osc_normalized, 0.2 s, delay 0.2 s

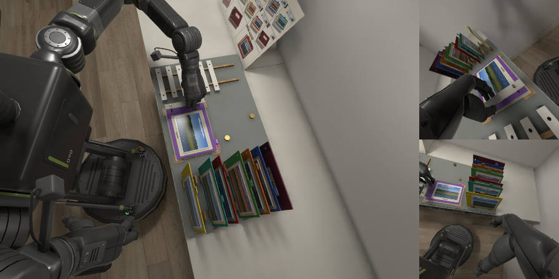R 251 -189 1104, -42 22 -88, 90 -1 -44, 96, tips 15 -12 123, 23 106 124, 6 106 125, -10 40 66, -22 39 60. L 384 235 870, 0 0 -100, -33 94 0, 16, tips 15 -31 125, 24 -63 125, 6 -63 125, -10 -43 57, -22 -41 52. Base. Camera 426 -155 1592, 6 33 -94, 99 8 9

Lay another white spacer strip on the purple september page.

[0.000, 0.000, 0.000, 0.000, 0.000, 0.000, -1.00, 0.000, 0.000, 0.000, 0.000, 0.000, 0.000, 0.000, 0.000, 0.000, 0.000, 0.000, 0.000, 0.000, 0.000, 0.000, 0.001, 0.000, -0.063, 0.000, 0.000, 0.000, 0.97, 0.000, 0.000, 0.000, 0.000, 0.000, 0.000, 0.000, 0.000, 0.000, 0.000, 0.000, 0.000, 0.000, 0.000, 0.000, 0.000, 0.000, 0.000]
